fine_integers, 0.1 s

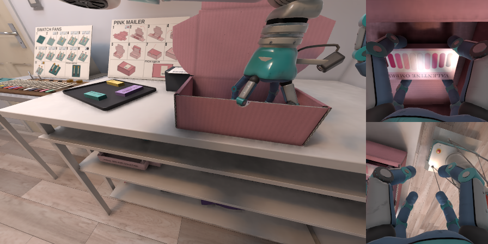R 316 -165 939, 0 0 -100, -87 50 0, 46, tips 0 -30 123, 30 0 123, 0 29 123, -30 0 123. L 436 -86 825, -1 1 -100, -73 -68 0, 76, tips 0 45 123, 44 0 123, 0 -45 123, -44 0 123. Base. Head 12 32. Camera 166 18 955, 83 17 -54, 21 -98 0
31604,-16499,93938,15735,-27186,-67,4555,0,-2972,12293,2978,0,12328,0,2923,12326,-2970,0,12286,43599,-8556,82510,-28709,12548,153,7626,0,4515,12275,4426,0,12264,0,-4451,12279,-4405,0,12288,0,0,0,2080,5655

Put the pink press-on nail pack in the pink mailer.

31586,-16499,93945,15734,-27188,-67,4592,0,-2971,12298,3011,0,12337,0,2955,12334,-3035,0,12341,43570,-8602,81596,-28724,12555,123,6151,0,3215,12094,2026,400,11764,200,-2251,11879,-2205,400,11788,24,0,0,2076,5655
